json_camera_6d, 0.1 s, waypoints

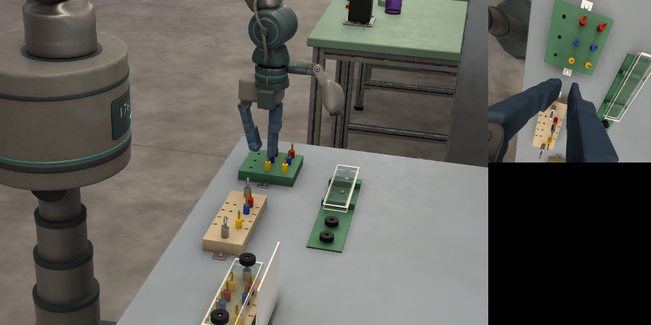R 48 -28 1618, -2 91 41, 97 13 -22, 16. Camera 752, 3 -90 -43
{"arm": {"position": [0.048, -0.028, 1.618], "rotation": [0.256, -0.394, 0.883, 0.966, 0.127, -0.223], "gripper": 0.016}}

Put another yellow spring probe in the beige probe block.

{"arm": {"position": [0.058, -0.035, 1.661], "rotation": [0.256, -0.403, 0.879, 0.966, 0.128, -0.223], "gripper": 0.016}}
